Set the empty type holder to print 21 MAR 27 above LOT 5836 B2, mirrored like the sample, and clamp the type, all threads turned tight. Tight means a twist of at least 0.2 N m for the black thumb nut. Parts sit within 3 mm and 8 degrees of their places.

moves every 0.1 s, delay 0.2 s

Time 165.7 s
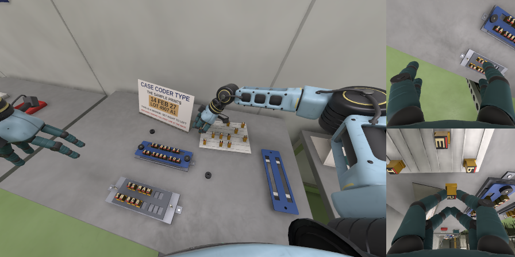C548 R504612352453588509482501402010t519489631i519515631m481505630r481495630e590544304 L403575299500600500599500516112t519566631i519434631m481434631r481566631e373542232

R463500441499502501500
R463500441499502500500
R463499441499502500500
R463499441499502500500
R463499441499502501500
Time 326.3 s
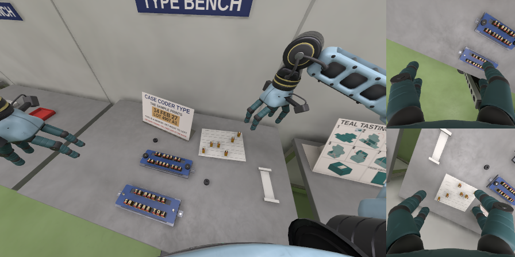C548 R565577333499600500404499473087t519448631i519551631m481552631r481448631e616544279 L403575299500600500599500516112t519566631i519434631m481434631r481566631e373542232

hold
hold
hold
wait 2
R499500499
hold
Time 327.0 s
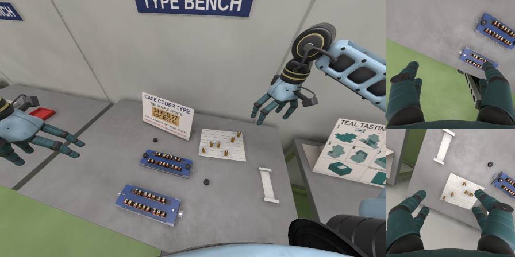C548 R569575335500600500403500475087t519448631i519551631m481552631r481448631e616544279 L403575299500600500599500516112t519566631i519434631m481434631r481566631e373542232

hold
hold
hold
L506506506499493500500t500488500i500512500m500512500r500488500
L513513515497485499500
L520522525495476498500t500489500i500511500m500511500r500489500
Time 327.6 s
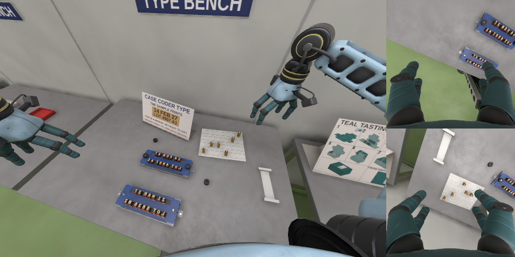C548 R568575335500600500403500475087t519448631i519551631m481552631r481448631e616544279 L403575299500600500598500517112t519564631i519436631m481436631r481564631e373542233

L525529533494470497500t500489499i500510499m500510499r500490499
L528532537494466497500t500489500i500511500m500511500r500489500
L529533539494465496500t500489500i500511500m500511500r500489500
L529533539495464496500t500488500i500512500m500512500r500488500
L528534539496464495500t500488500i500511500m500511500r500489500
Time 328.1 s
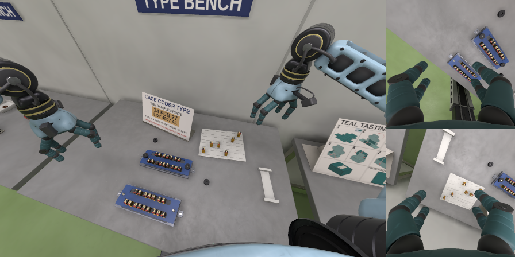C548 R568575335500600500403500475087t519448631i519551631m481552631r481448631e616544279 L413587312505599491583500556075t519545631i519454631m481454631r481546631e377539248

L527534539496464494500t500488500i500511500m500511500r500489500e518502536
L526534539497464493500t500489500i500512500m500512500r500488500e519505535
L525533540498464493500t500495500i500511500m500511500r500489500
L525533540498464493500t500496500i500505500m500505500r500495500
L525534540499464493500
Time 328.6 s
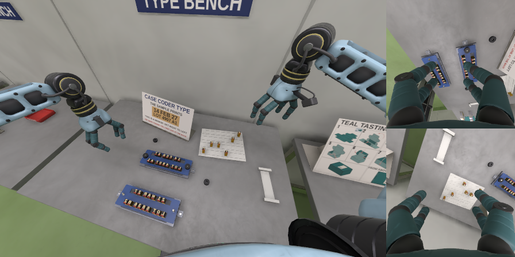C548 R568575334500600500403500475087t519448631i519551631m481552631r481448631e616544279 L425601329519598490544501590043t519528631i519469631m481469631r481531631e385541264

L524534540500463493500t500493498i500507498m500507498r500493498
L524534540501463492500t500499500i500501500m500501500r500499500
L523534540502463492500t500496499i500507498m500507498r500493498
L523535540503463492500t500502501i500499501m500499501r500501501
L522535540503462492500
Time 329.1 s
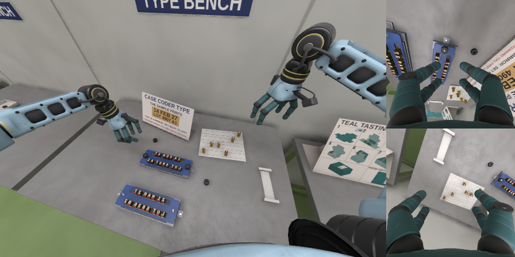C548 R568575334500600500403500475087t519448631i519551631m481552631r481448631e616544278 L436615347531595501493501600034t519524631i519475631m481475631r481526631e393548275

L522536540504462492500i500498501m500498501r500502501
L521537538505464493500
L518540533505468494500
L514541527505473496500
L509537518504481497500
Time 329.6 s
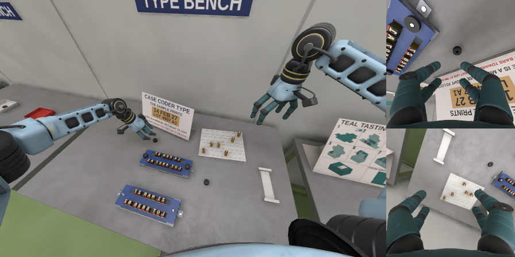C548 R568575334500600500403500475087t519448631i519551631m481552631r481448631e616544278 L445631364535591522444501583035t519526631i519474631m481474631r481526631e402556282

L505529509
L502518503502495499500
R499499498
hold
hold
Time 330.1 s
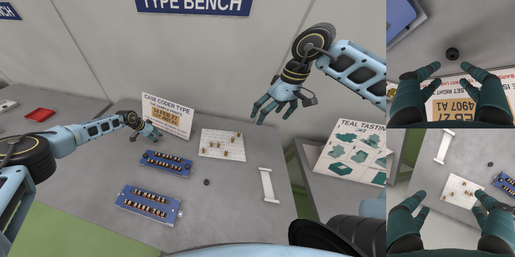C548 R568575334500600500403500475087t519448631i519551631m481552631r481448631e616544278 L448643369533589531431500572035t519526631i519474631m481474631r481526631e407563284

hold
L498504499
L496508499
L496512499
L498513498
L499511499
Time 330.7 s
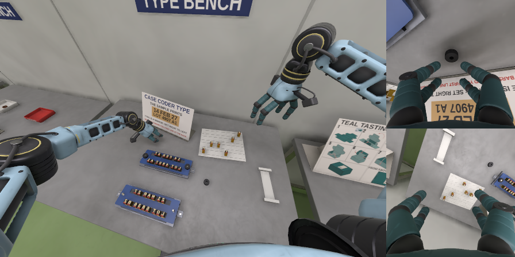C548 R568575334500600500403500475087t519448631i519551631m481552631r481448631e616544278 L447645369533589532431500572035t519526631i519474631m481474631r481526631e408564285

L500508498
L499504499
hold
hold
Lt500501500
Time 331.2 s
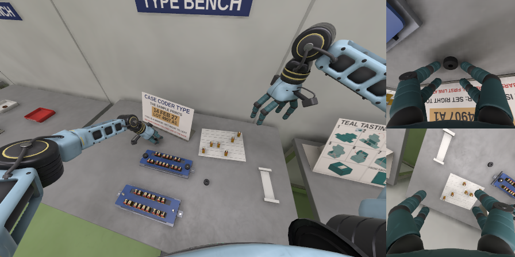C548 R568575334500600500403500475087t519448631i519551631m481552631r481448631e616544279 L447648369533589532430500572035t518525631i519474631m481474631r481526631e409567285

hold
hold
L500503498
hold
hold
Lt500501500
L499503499
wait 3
